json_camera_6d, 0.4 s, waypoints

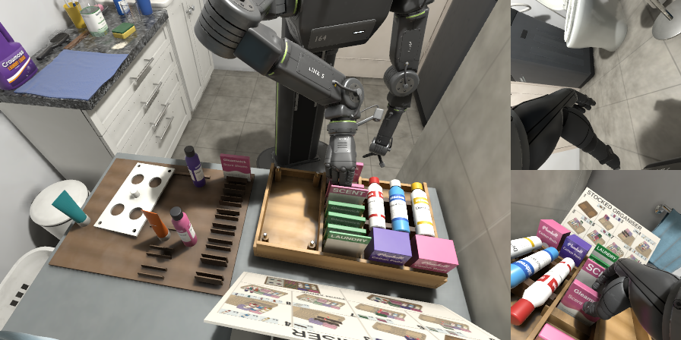R 213 33 654, 17 78 60, -25 62 -75, 14, tips 12 20 105, 13 58 105, 5 37 62, -8 34 55, -18 33 50. L 572 -84 1369, -22 22 95, -88 37 -29, 81, tips 13 10 103, 18 -89 104, 3 -90 105, -11 -90 102, -24 -88 86. Base. Camera 1428, -4 -63 -78
{"right": {"position": [0.213, 0.033, 0.654], "rotation": [0.954, 0.019, -0.298, -0.245, 0.620, -0.745], "gripper": 0.014, "thumb": [0.012, 0.020, 0.105], "index": [0.013, 0.058, 0.105], "middle": [0.005, 0.037, 0.062], "ring": [-0.008, 0.034, 0.055], "little": [-0.018, 0.033, 0.050]}, "left": {"position": [0.572, -0.084, 1.369], "rotation": [0.416, 0.902, -0.116, -0.882, 0.370, -0.292], "gripper": 0.081, "thumb": [0.013, 0.010, 0.103], "index": [0.018, -0.089, 0.104], "middle": [0.003, -0.090, 0.105], "ring": [-0.011, -0.090, 0.102], "little": [-0.024, -0.088, 0.086]}, "base": [0.000, 0.000, 0.000]}

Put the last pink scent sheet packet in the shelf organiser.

{"right": {"position": [0.200, 0.008, 0.630], "rotation": [0.952, 0.022, -0.306, -0.246, 0.653, -0.716], "gripper": 0.017, "thumb": [0.012, 0.019, 0.105], "index": [0.013, 0.060, 0.105], "middle": [0.005, 0.037, 0.062], "ring": [-0.008, 0.034, 0.055], "little": [-0.018, 0.033, 0.049]}, "left": {"position": [0.572, -0.084, 1.369], "rotation": [0.417, 0.902, -0.116, -0.882, 0.370, -0.291], "gripper": 0.081, "thumb": [0.013, 0.010, 0.103], "index": [0.018, -0.089, 0.104], "middle": [0.003, -0.090, 0.105], "ring": [-0.011, -0.090, 0.102], "little": [-0.024, -0.088, 0.086]}, "base": [0.000, 0.000, 0.000]}
